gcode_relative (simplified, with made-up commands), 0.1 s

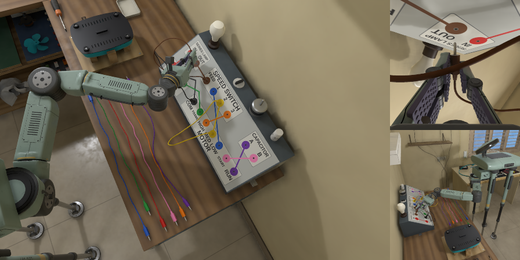R 899 260 173, 81 56 -16, -57 71 -41, 13. Base. Camera 531 -303 1008, 26 31 -91, 88 -46 10

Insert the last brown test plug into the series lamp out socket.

G91 G1 X0.8 Y-1.1 Z-3.6 A0.0 B0.0 C0.0 S8.0
